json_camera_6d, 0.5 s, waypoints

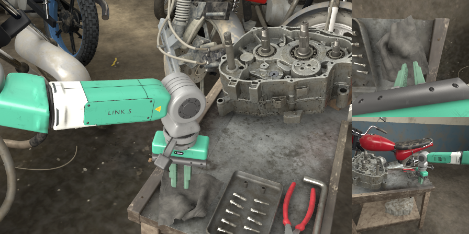R 10 141 842, 0 79 61, -98 -11 14, 16. Base. Camera 1307, 0 -79 -61
{"arm": {"position": [0.010, 0.141, 0.842], "rotation": [-0.180, 0.600, -0.780, -0.984, -0.108, 0.144], "gripper": 0.016}, "base": [0.000, 0.000, 0.000]}

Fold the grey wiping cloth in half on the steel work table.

{"arm": {"position": [0.010, 0.147, 0.846], "rotation": [-0.180, 0.599, -0.780, -0.984, -0.107, 0.145], "gripper": 0.016}, "base": [0.000, 0.000, 0.000]}
